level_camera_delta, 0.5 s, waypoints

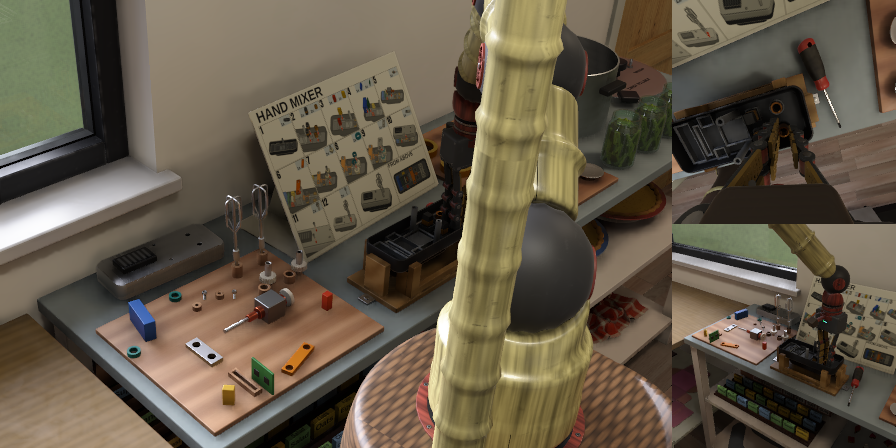R 270 935 1475, -1 100 1, 86 0 50, 15. Base. Camera 1038, 2 55 84, 100 -5 0

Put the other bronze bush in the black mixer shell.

R500501499500500499515 B500500500
